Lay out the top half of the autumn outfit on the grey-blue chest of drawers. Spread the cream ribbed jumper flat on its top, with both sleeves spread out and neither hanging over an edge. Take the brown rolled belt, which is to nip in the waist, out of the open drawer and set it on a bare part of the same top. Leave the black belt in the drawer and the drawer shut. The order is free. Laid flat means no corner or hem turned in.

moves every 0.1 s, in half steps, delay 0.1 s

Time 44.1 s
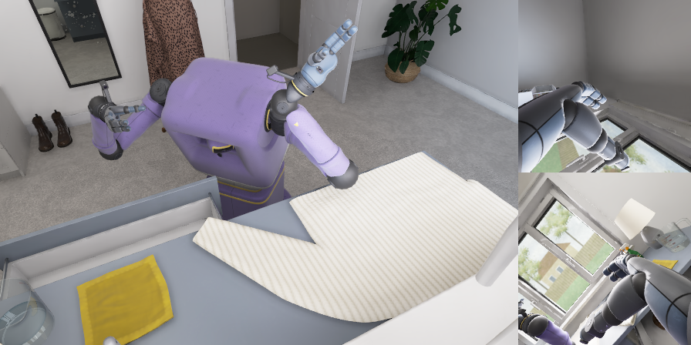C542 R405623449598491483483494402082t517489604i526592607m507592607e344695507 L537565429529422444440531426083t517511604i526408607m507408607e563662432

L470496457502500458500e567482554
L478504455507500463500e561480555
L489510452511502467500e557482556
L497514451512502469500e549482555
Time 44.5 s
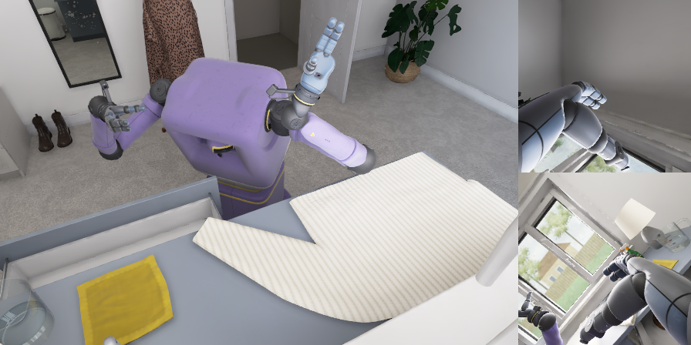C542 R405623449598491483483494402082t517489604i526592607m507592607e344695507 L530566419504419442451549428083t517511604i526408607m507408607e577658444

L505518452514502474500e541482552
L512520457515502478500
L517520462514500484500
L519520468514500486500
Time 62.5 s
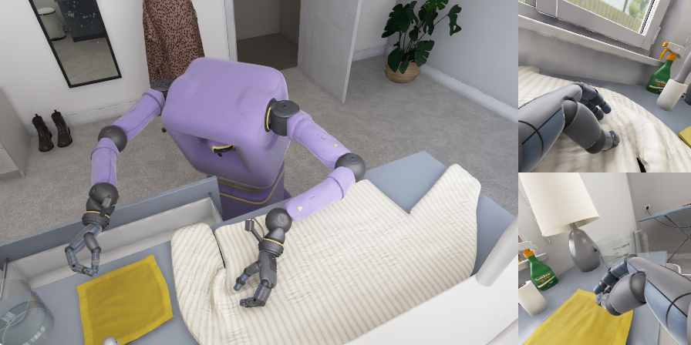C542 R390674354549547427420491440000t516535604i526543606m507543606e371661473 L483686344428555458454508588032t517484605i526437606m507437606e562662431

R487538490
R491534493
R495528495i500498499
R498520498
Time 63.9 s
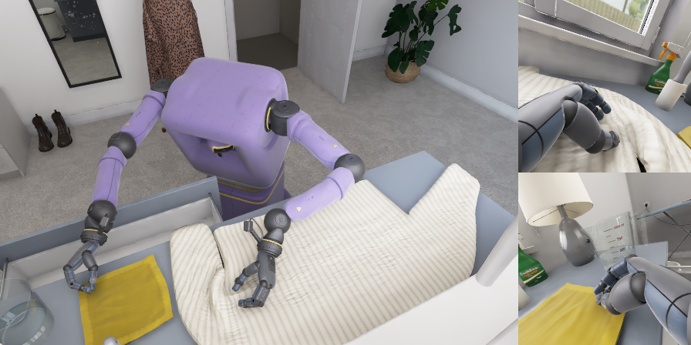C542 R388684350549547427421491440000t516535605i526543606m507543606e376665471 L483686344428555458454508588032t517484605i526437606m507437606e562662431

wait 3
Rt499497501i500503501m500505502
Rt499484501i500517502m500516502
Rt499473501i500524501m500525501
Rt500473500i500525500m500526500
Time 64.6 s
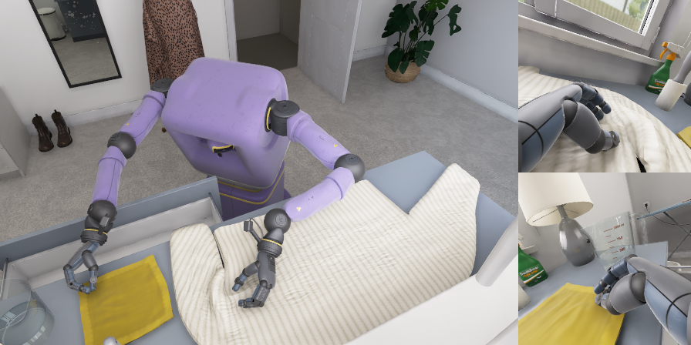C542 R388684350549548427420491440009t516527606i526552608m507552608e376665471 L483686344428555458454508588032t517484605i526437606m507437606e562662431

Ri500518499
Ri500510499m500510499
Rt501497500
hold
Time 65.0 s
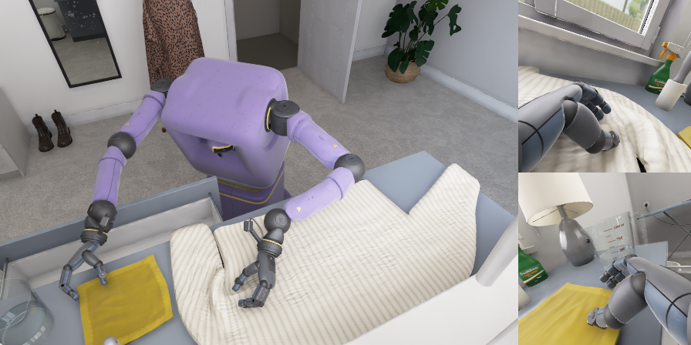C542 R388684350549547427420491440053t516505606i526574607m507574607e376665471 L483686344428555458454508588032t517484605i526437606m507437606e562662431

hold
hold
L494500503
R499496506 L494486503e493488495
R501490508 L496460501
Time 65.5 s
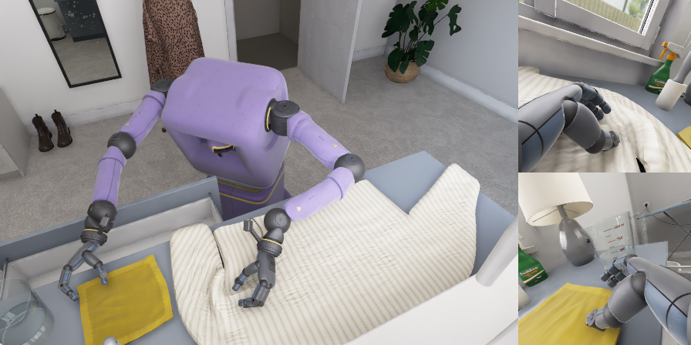C542 R388684350549548427420491440055t517505606i526575607m507575607e376665471 L483685344428556458454507589032t517484605i526437606m507437606e562661431

R502480512 L495430503
R503464521 L495418507498502498500t500507500i500491500m500491500
R504448527 L492420513499504492500t500511500i500487500m500487500
R505432533 L485444524498510484500
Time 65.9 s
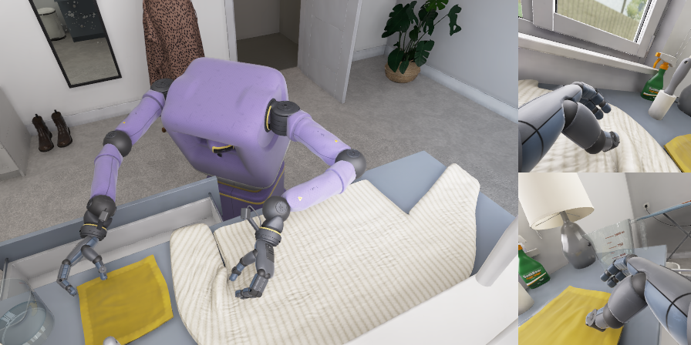C542 R388677353549547427420491440055t517505606i526575607m507575607e370663473 L482670344429557459456508589043t516489605i526431606m507431606e562655431

R507420535 L475474535497516477500
R505428539500498502500 L470494542496518473500e491482495
R502444543501494506500 L466498544496518471500
R497468550502490514500 L466498544496520469500
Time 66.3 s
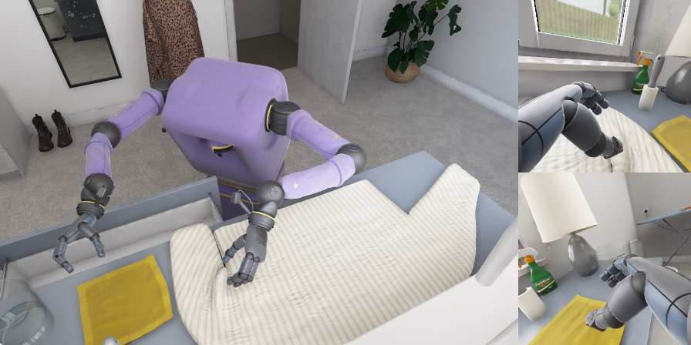C542 R389663361549549428422489439055t517505606i526575607m507575607e361656478 L476668352436569466470518594055t517495605i526425606m507425606e561651431

R492486555503484521500 L466498544496520469500
R492500557505482525500 L466498544496520471500
R492502559507482525500 L466496544496518471500
R492502559507482525500 L468498544496518471500
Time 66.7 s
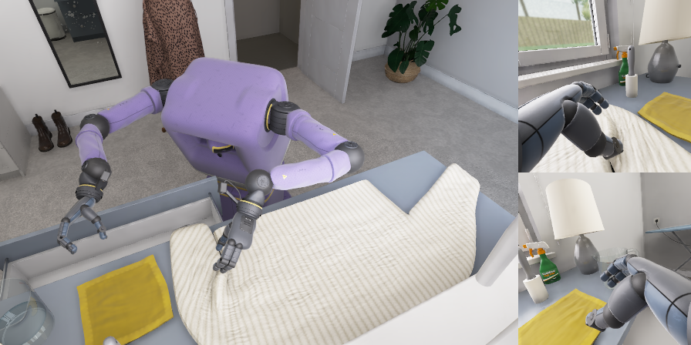C542 R388662373548559435432478430055t517505606i526575607m507575607e350653485 L469668361449582473488525596055t517495605i526425606m507425606e558648429

R492502557505482525500 L468498544496520471500e473478488
R492504557505482525500e465480535 L468498542496520471500e471476490
R492502557505482525500 L466496542496520471500
R492500557505482525500 L466498544496520469500
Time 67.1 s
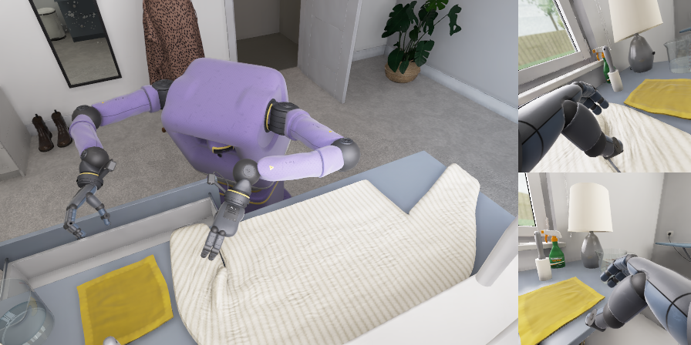C542 R386664385544570443447469421055t517505606i526575607m507575607e342648494 L462668370464590477509528596055t517495605i526425606m507425606e554643427

R494502558505482525500 L468500544496518469500
R494502558505482525500 L466500544496518471500
R494502558505482525500 L466498544496520471500
R494502558505484525500 L468498544498520471500
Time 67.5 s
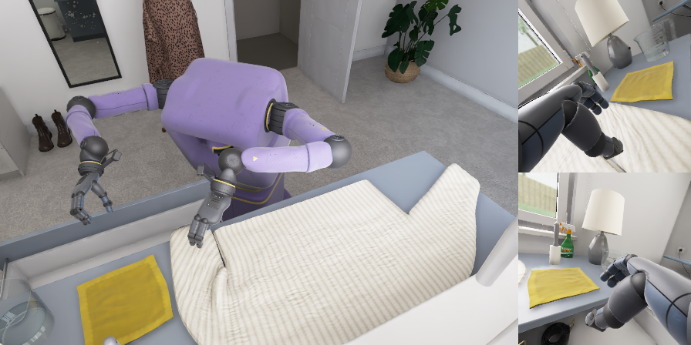C542 R384665397536579451465463414055t517505606i526575607m507575607e336645503 L455669379482596479528526592055t517495605i526425606m507425606e546639425

R494500558505484525500 L468500544498518471500e453472491
R494502558507482525500 L465500546496518471500e450470493
R494502558507482525500 L465502546496520471500
R496504558505482525500 L462510555498518473500
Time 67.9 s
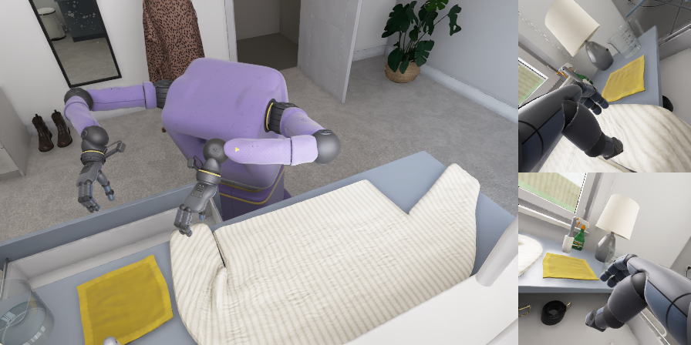C542 R382666410526587458483461410055t517505606i526575607m507575607e331641512 L448669389500598478546520586055t517495605i526425606m507425606e537633424

R496512558505482525500 L455524564497514477500
R494518558505482525500 L452530570498510484500
R494526558505484525500 L454532568498508488500e436492495
R497528554505484523500e489496533 L464524554499506490500
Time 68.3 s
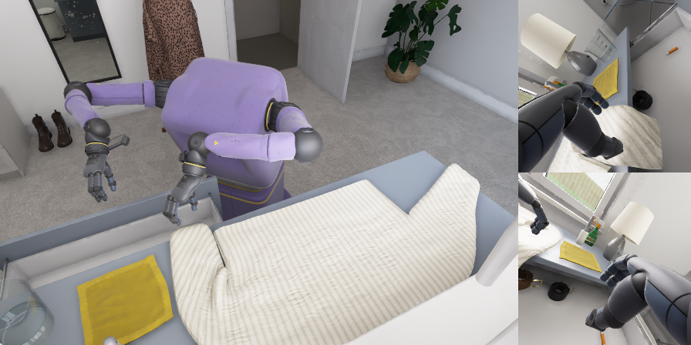C542 R381671422514592463502462407055t517505606i526575607m507575607e328640520 L439676403511596476556514582055t517495605i526425606m507425606e524630422

R498526546505486521500 L475516537499506492500
R497518534504490517500 L489506521
R499512524503494510500
R500504514501496504500 L500498502
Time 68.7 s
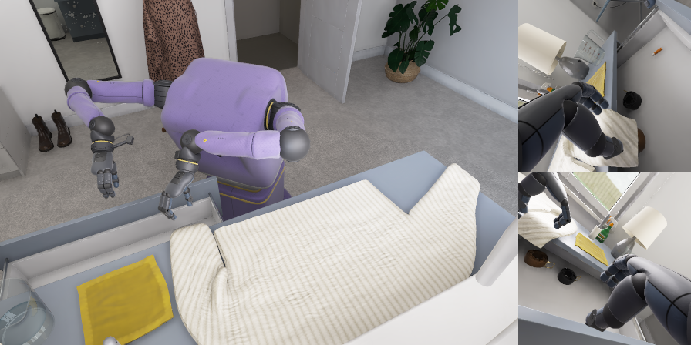C542 R379675430506594466514465407055t517505606i526575607m507575607e327640526 L435678408514596475558512580055t517495605i526425606m507425606e518630422

hold
hold
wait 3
R502498498 L504498501
R503498496
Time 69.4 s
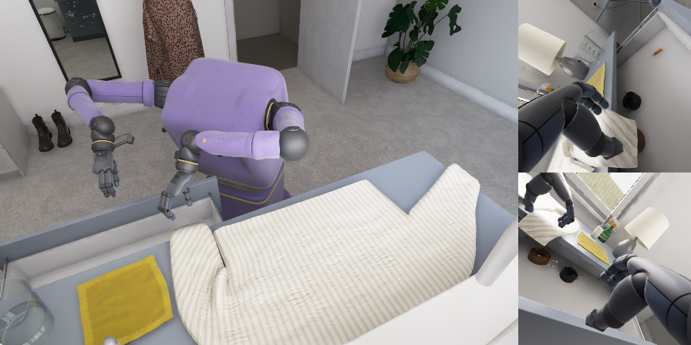C542 R379676430506594466515466407055t517505606i526575607m507575607e326640526 L435678408514596475558512580055t517495605i526425606m507425606e518630422

L504498501
hold
L502498502
hold
L502498500502500500500t500510500i500490500m500490500
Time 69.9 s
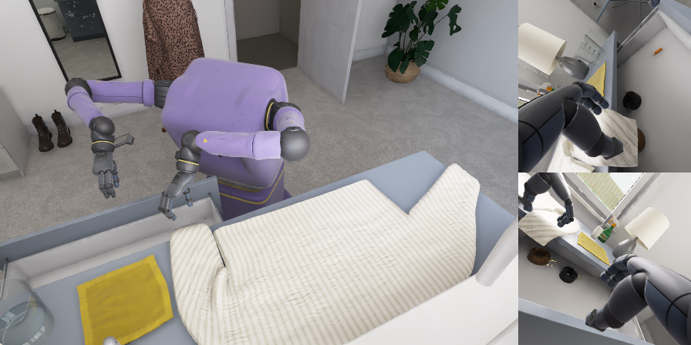C542 R379676430506594466515466407055t517505606i526575607m507575607e327640525 L435678408514596475558512580055t517495605i526425606m507425606e519630422

L502496498504502503500t500515499i500483500m500486500
L503492492509506507500t500514499i500485500m500487500
L506490487514510512500m500491500
L507490481518514515500
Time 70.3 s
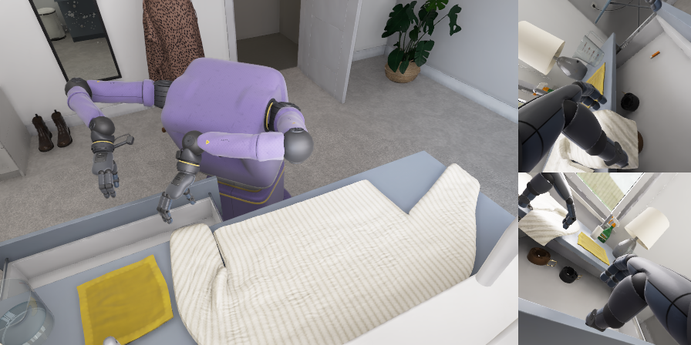C542 R379676430506594466515466407055t517505606i526575607m507575607e327640525 L436678406508598481561510579083t516510604i526409606m507410606e523632422

L507490479522516517500
L505490477524516517500
L505488477524516519500
R502496502 L505490477524516519500
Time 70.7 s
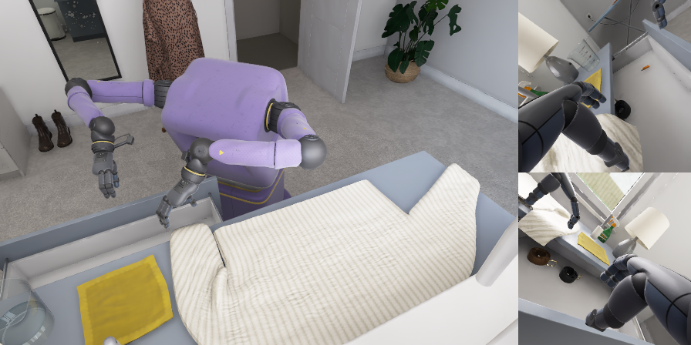C542 R379676430506594466515466407055t517505606i526575607m507575607e327640525 L436676401494600498569505572083t516511604i526408606m507408606e532638421

L507490477524516519500
L508490475524518517500
L506490475524518517500
L506490475524516519500e503526496
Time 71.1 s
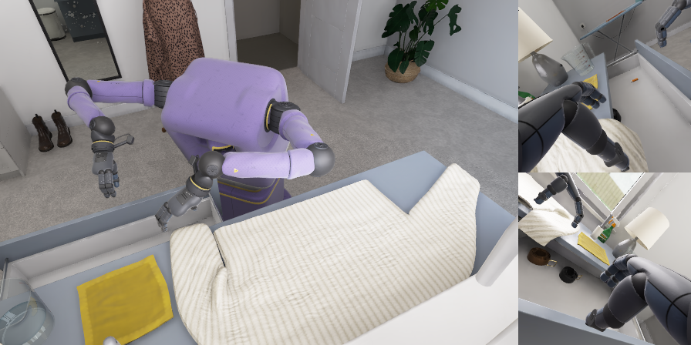C542 R380676430506594466515466407055t517505606i526575607m507575607e327640526 L437675396482597518577503563083t516511604i526408606m507408606e536644421

L505490477524516519500
L505490477522516517500
L503494476524516517500
L503492476524516517500
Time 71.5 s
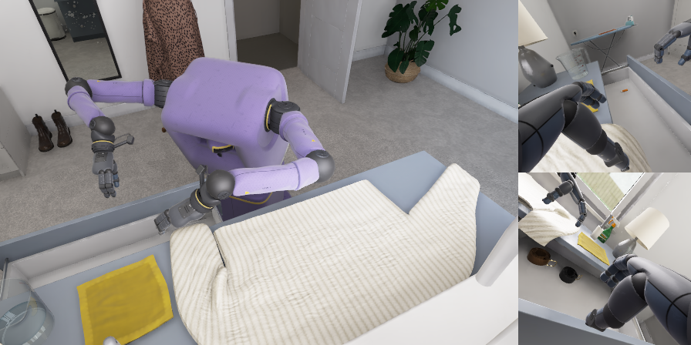C542 R380676430506594466515466407055t517505606i526575607m507575607e327640526 L438673391472588537584503554083t516511604i526408606m507408606e536650420

L505492477524516517500
L503496478522516517500
L501510480518514515500
L501530482514510512500
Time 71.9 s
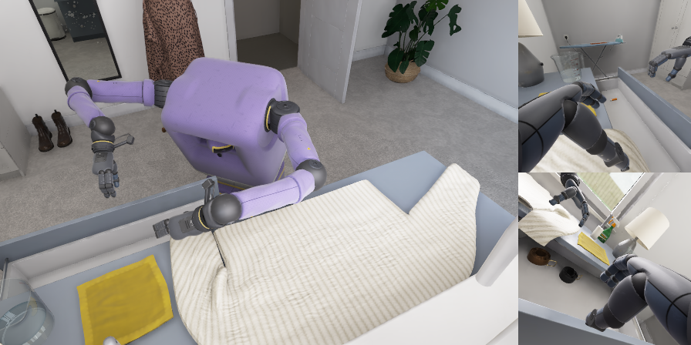C542 R380676430506594466515466407055t517505606i526575607m507575607e327640526 L438673387467577555589506545083t516511604i526408606m507408606e530657418

L498554488
L497562494
L498548498
L500532500
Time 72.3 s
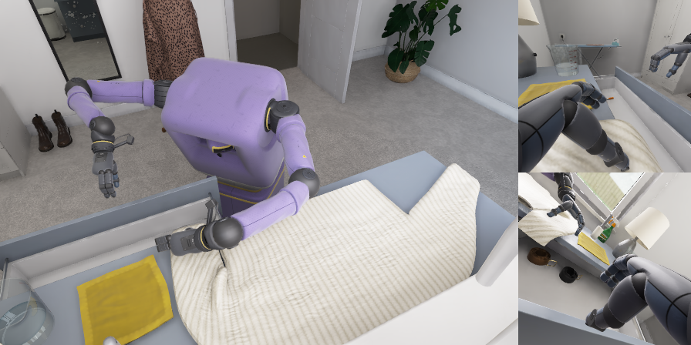C542 R380676430506594466515466407055t517505606i526575607m507575607e327640526 L437685384466574558590507543083t516511604i526408606m507408606e527664418

L500524502e492506499
L502516502
L501510504
hold
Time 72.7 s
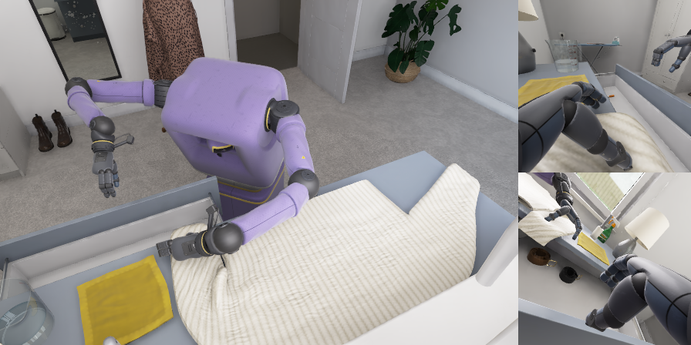C542 R380676430506594466515466407055t517505606i526575607m507575607e327640526 L437687384466574558590507543083t520512604i526408606m507408606e527665418

Lt495499500
Lt494499500
Lt495491502i500505500m500505500
Lt496489502
L501508504i500505500m500505500
Li500505500m500505500
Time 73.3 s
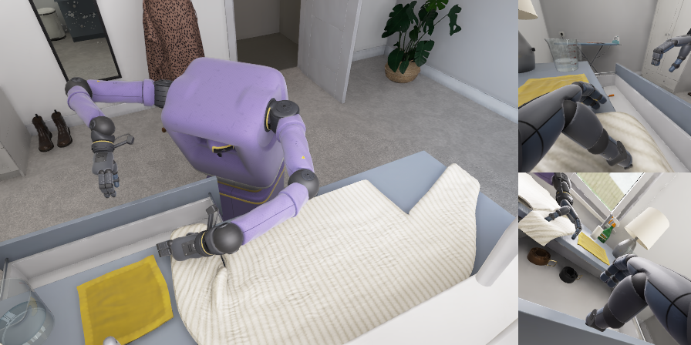C542 R380676430506594466515466407055t517505606i526575607m507575607e327640525 L437687384467574558590507543080t521508605i526412606m507412606e527665418

Lt495492500i500505500m500505500
Li500505500m500505500
Lt494493500i500505500m500505500
Lt494492500i500505500m500505500
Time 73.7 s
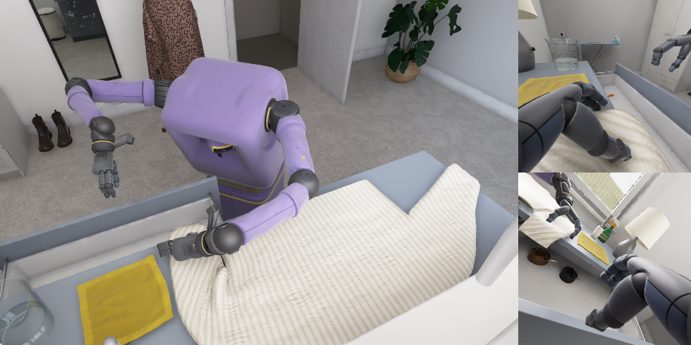C542 R380676430506594466515466407055t517505606i526575607m507575607e327640525 L437688384467574559590507543069t523502605i526418606m507418606e527665418

Lt494492500i500505500m500505500
Lt494492500i500505500m500505500
Lt494492500i500505500m500505500
Li500505500m500505500
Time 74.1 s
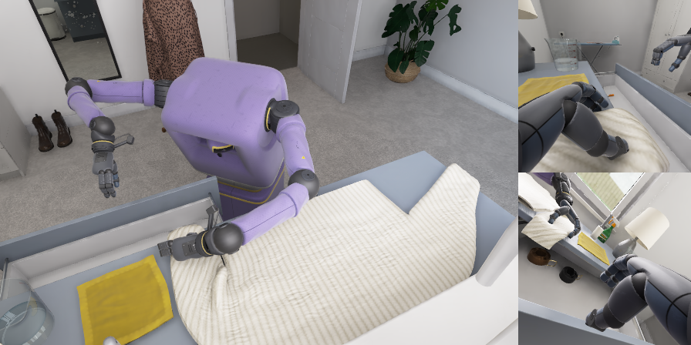C542 R380676430506594466515466407055t517505606i526575607m507575607e327640525 L437688385466574558590507543058t523497605i526423606m507423606e527665418

Lt494493501i500505500m500505500
Lt494493501i500505500m500505500
Li500505500m500505500
Li500505500m500505500
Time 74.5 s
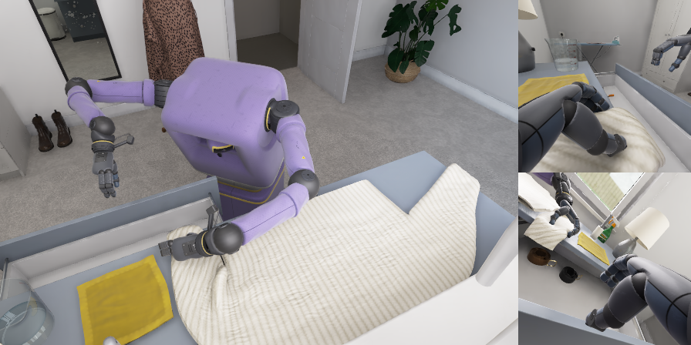C542 R380676430506594466515466407055t517505606i526575607m507575607e327640525 L437688385466574558590507543048t523493606i526429606m507429606e527665418

Li500505500m500505500
Li500505500m500505500
Li500505500m500505500
Lt494501500i500505500m500505500
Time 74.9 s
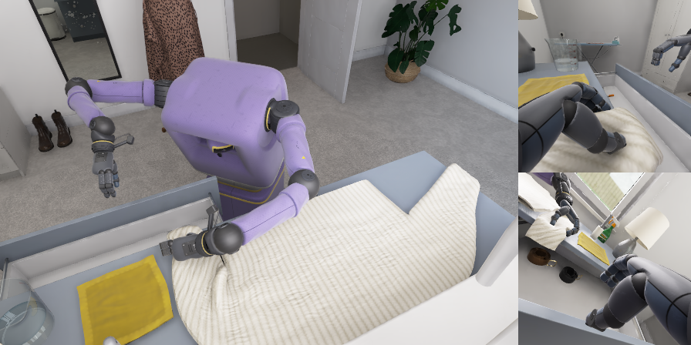C542 R380676430506594466515466407055t517505606i526575607m507575607e327640525 L437688384466574558590507543041t523492606i526435607m507435607e527665418

Li500505500m500505500
Li500505500m500505500
Li500505500m500505500
Li500505500m500505500
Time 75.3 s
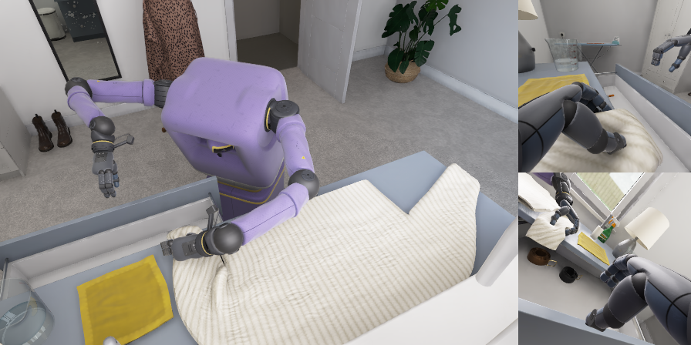C542 R380676430506594466515466407055t517505606i526575607m507575607e327640525 L437688384466574558590507543036t523492606i526440607m507440607e527665418

Li500505500m500505500
L502506502i500505500m500505500
Li500506500m500506500
Li500506500m500506500
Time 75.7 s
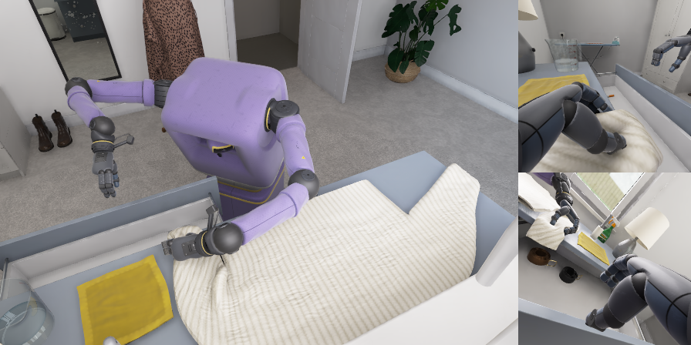C542 R380676430506594466515466407055t517505606i526575607m507575607e327640525 L437688384466574558590507543032t523493606i526446607m507445607e527665418

Li500506500m500506500
Li500506499m500506499
Li500506499m500506499
Li500506499m500506499
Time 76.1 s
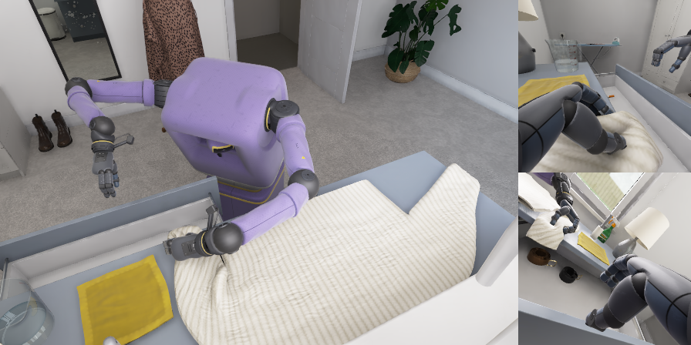C542 R380676430506594466515466407055t517505606i526575607m507575607e327640525 L437687384466574558590508543026t522493606i526451607m507451607e527665418

Li500506500m500506500
Li500505500m500505500
Lt495495500
Lt496483498i500508496m500505497
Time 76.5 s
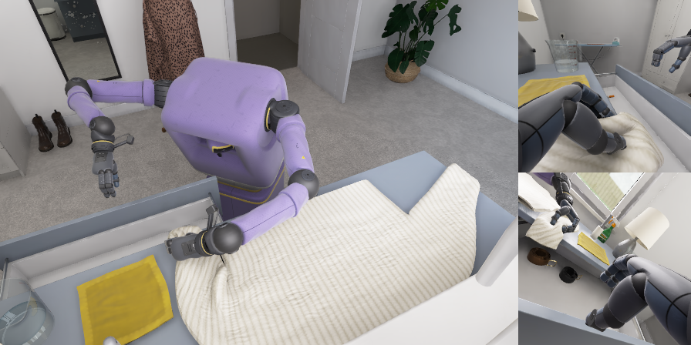C542 R380676430506594466515466407055t517505606i526575607m507575607e327640525 L437687384466574558590508543022t522493606i526456607m507456607e527665418

Lt497470494i500515491m500509495
Lt499462489i500522486m500513493
Lt499465489m500513494
hold
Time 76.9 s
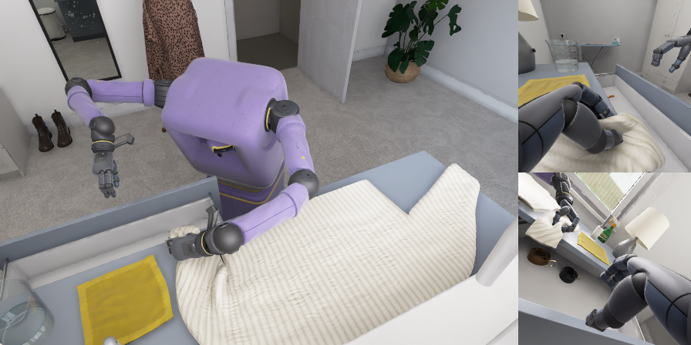C542 R380676430506594466515466407055t517505606i526575607m507575607e327640525 L437687384466574558590508543011t521485605i526459606m507459606e527665418

L502510502t499465489i500520487
hold
Lt499464488
hold
hold
hold
R502498500
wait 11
L502512502
hold
hold
hold
hold
hold
hold
hold
L502498500500500498500
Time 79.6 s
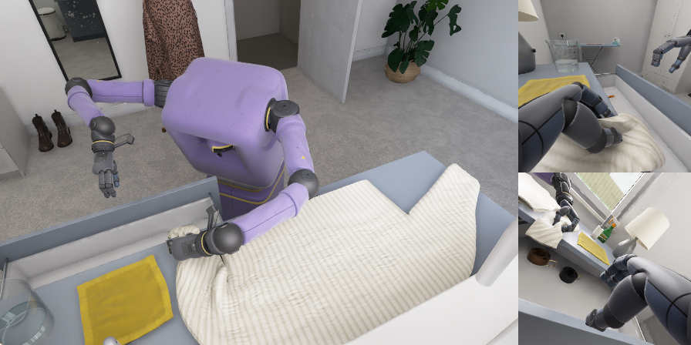C542 R380676430506594466515466407055t517505606i526575607m507575607e327640525 L437687384466574558590508543010t521485606i526459607m507459607e527665418

L502482498504498501500
L503452494505496505500i500521486
L505428495507496507500
L505416493509496507500t499470492i500517490m500510495
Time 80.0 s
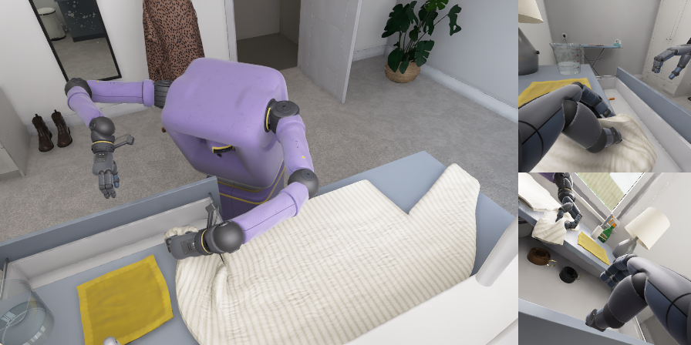C542 R380676429506594466515466407055t517505606i526575607m507575607e327640525 L437679383463571560589508545010t521484606i526459607m507459607e527662418

L503416490511494506500t498477495i500513493m500508496
L500422488511492506500t498480496i500511494m500507497
L494432485509488507500e482470498
L481458479505480507500
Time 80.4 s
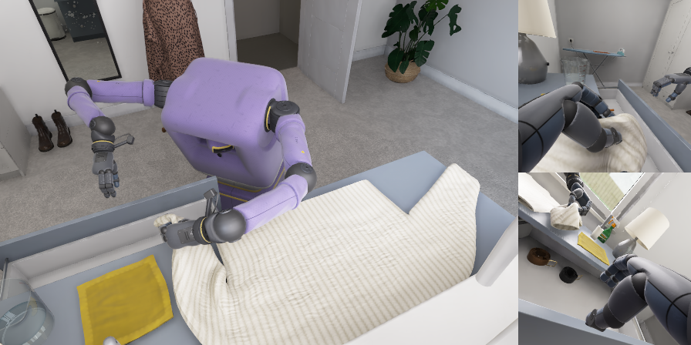C542 R380676429506594466515466407055t517505606i526575607m507575607e327640525 L437663380456564563585508551012t520485606i526458608m507458608e524656417

L470482472503470505500t498478495i500513493m500508496
L462496468503466505500t499475494i500515491m500509495
L460500466503464505500t500472492i500517489m500511494
L458502466503464505500t499479496i500513493m500508496
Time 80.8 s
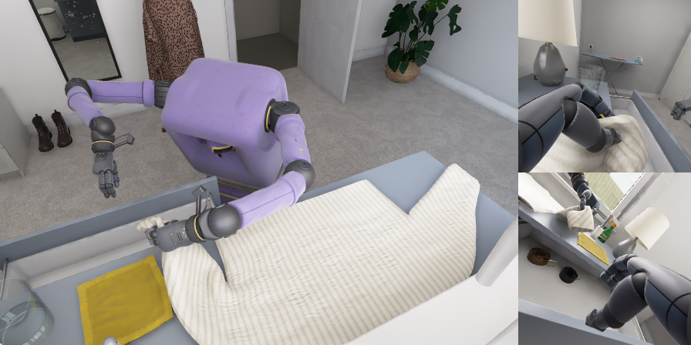C542 R380676429506594466515466407055t517505606i526575607m507575607e327640525 L429661372440561552571509570011t519484606i526457608m507457608e523655417

L460502466503464505500t499480496i500512493
L462504466502464502500
L466506467502462502500
L472508466502462502500t501479495i500514492e480480501
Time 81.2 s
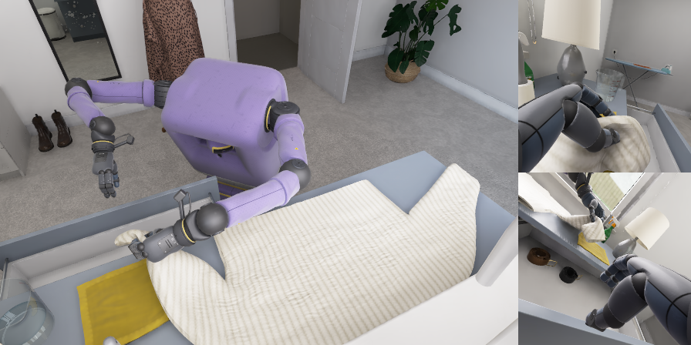C542 R380676429506594466515466407055t517505606i526575607m507575607e327640525 L420663364427559535549508587011t517483606i526456608m507456608e519653417

L476510466500464502500t501481496i500513493
L477510464500464500500t501480495i500515492m500510495
L477512464500464500500t502477494i500517490m500511494
L476510466500464502500t502480496i500515492m500510495
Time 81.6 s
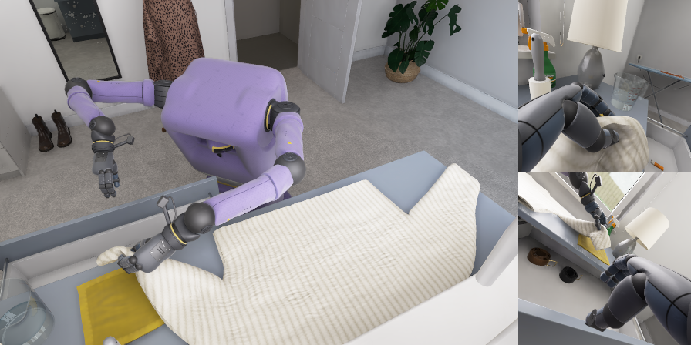C542 R380676429506594466515466407055t517505606i526575607m507575607e327640525 L414666355421559515524508597011t516482606i526456609m507456609e514647418

L478512467500464502500t502482496i500514492
L478520467500468500500t502480496i500515492
L480530471502476500500t503477494i500517490m500512494
L483542475502486502500t503474493i500519488m500513493e445526506
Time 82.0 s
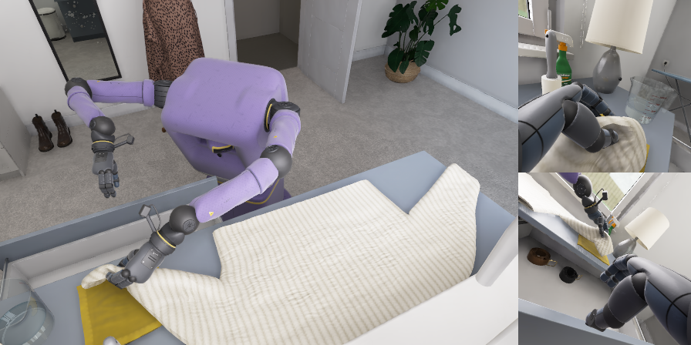C542 R380676430506594466515466407055t517505606i526575607m507575607e327640525 L409670346419559497503508600011t515482606i526456609m507456609e504644420

L488548482500492502500t503476493i500518489m500512493e455538504
L492542487t504475493i500519488m500513493e461544503
L493536491t504472491i500521486m500514492
L495528493t504475493i500519488m500513493
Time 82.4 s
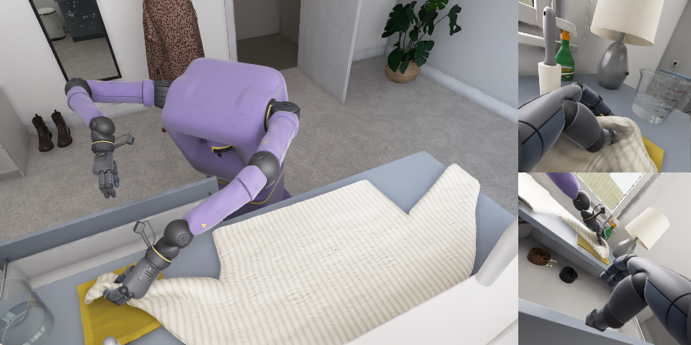C542 R380676429506594466515466407055t517505606i526575607m507575607e327640525 L407680342419558495500508600010t515481605i526456609m507456609e497651420

L495524495t504472492i500521487
Lt504470490i500523485m500515492
L501504504t504471490i500522486m500514492
L503496505498498500500t504470490i500523485m500515492
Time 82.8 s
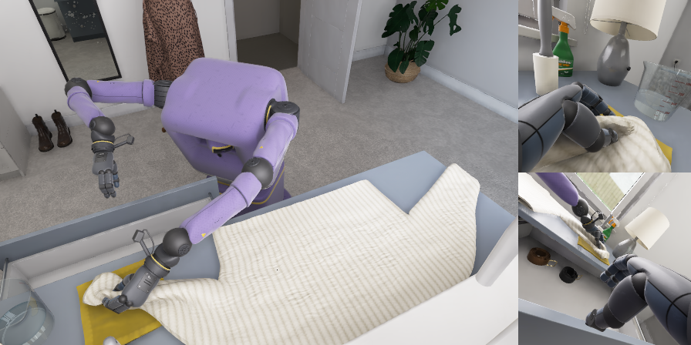C542 R380676430506594466515466407055t517505606i526575607m507575607e327640525 L406684341419558495500508600010t515481605i526456609m507456609e494655421

L503498506t504476493i500519488m500512493
Lm500513493
Lt503482496i500515492m500510495
Lt503483496i500514492
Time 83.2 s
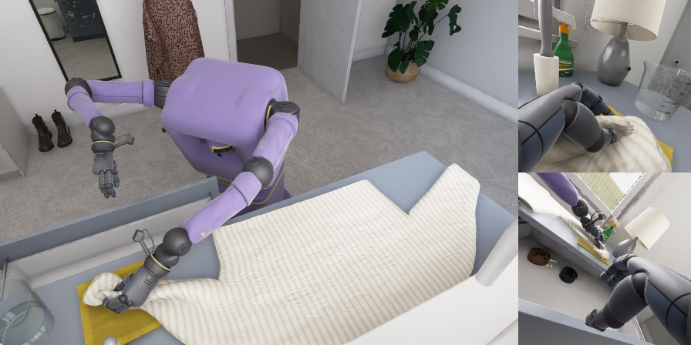C542 R380676430506594466515466407055t517505606i526575607m507575607e327640525 L406684341419559494499509600011t515482605i526455609m507455609e494654421

hold
L503496506500500500500t502485497i500511494m500507496
Lt502495499i500496498m500493499
Lt501506500i500483498m500482499
Lt501510500i500476498m500476498
Lt501511500i500478497m500479497
